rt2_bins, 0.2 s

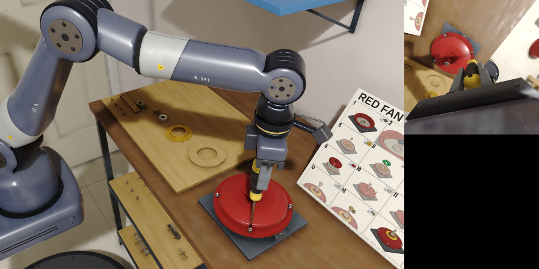R 446 -406 221, 0 1 -100, -66 -75 -1, 31. Base. Camera 52 -738 715, 46 63 -62, 82 -57 3

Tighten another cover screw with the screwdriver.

0 129 129 128 127 127 219 205 128 128 128
